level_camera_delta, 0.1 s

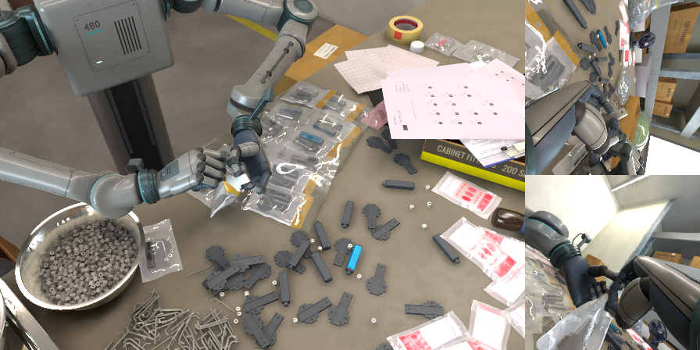R -98 659 593, 81 57 16, 56 -82 12, 0, tips 17 40 104, 20 51 102, 7 32 70, -8 29 64, -17 31 56. L -77 646 567, -41 -30 -86, -54 -68 50, 0, tips 18 -35 105, 19 -60 105, 7 -32 70, -8 -28 64, -17 -30 56. Camera 1562, -4 74 67, 100 5 0

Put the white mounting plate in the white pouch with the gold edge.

R500500500t503513492i503490492m500500500r499500498l500500501 L500500500500500500501t500495497i501506497m500500500r499500500l501500500
